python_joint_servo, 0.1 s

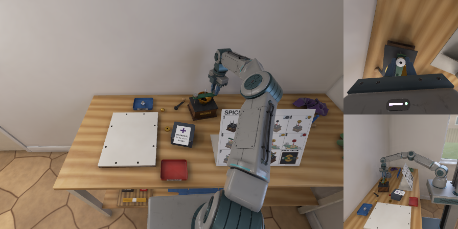R joints 30 68 46 52 -44 73 -109, 733 -146 162, 0 0 -100, -90 -43 0, 25. Torso joints 591. Base. Head -3 49. Camera 2 146 800, 66 -3 -75, -5 -100 0
arm.servo_j([0.521, 1.189, 0.800, 0.911, -0.768, 1.282, -1.908])
arm.gripper.move(0.025)
torso.move(0.591)
base.move(0.000, 0.000, 0.000)
head.move(-0.051, 0.849)

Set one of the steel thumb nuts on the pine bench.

arm.servo_j([0.545, 1.219, 0.891, 0.904, -0.854, 1.316, -2.439])
arm.gripper.move(0.000)
